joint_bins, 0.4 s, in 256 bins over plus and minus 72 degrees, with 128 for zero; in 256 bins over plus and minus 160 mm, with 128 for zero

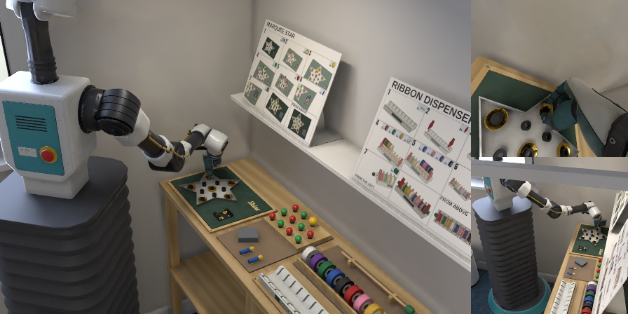R joints 37 8 46 28 -52 -39, 610 -262 33, 0 -1 -100, 91 42 0, 11, tips 15 28 124, 15 65 125, 7 44 68, -10 41 60, -22 41 54. Torso joints 447. Base. Camera -1188 -743 1160, 85 18 -49, 21 -98 1

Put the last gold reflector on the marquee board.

128 128 128 128 128 128 45 128 123 128 128 133 128 128 128 128 128 128 128 128 128 128 128 128 128 128
